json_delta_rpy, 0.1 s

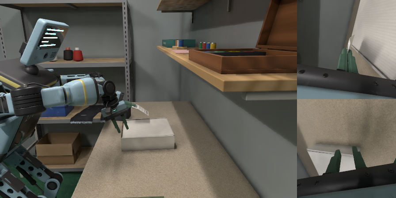R 623 -205 155, 33 7 -94, -92 -20 -33, 30. L 659 82 175, 95 0 -31, -31 0 -95, 0. Base. Camera 736 -1146 561, 1 96 -27, 100 -1 -1

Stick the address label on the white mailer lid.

{"left": {"position": {"x": 2.8, "y": -15.0, "z": -0.7}, "rotation": {"roll": 0.0, "pitch": 0.8, "yaw": 0.8}, "grip": 0.03}}
